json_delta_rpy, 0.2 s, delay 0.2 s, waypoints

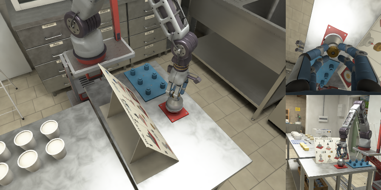R 693 234 986, 1 0 -100, 44 -90 0, 24, tips 18 -20 147, 18 20 147, -18 20 147, -18 -20 147. Base. Camera 1151 -187 1657, -58 32 -75, 49 87 -1

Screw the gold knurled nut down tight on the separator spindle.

{"arm": {"position": {"x": 0.0, "y": -0.5, "z": -0.2}, "rotation": {"roll": -0.5, "pitch": -0.1, "yaw": 57.2}, "grip": 0.18, "thumb": {"thumb_x": 0.0, "thumb_y": 0.2, "thumb_z": 0.0}, "index": {"index_x": 0.0, "index_y": 0.3, "index_z": 0.4}, "middle": {"middle_x": 0.0, "middle_y": 0.8, "middle_z": -0.3}, "ring": {"ring_x": 0.0, "ring_y": -0.1, "ring_z": 0.0}}, "base": {"forward": 0.0, "left": 0.1, "turn_left": 0.0}}
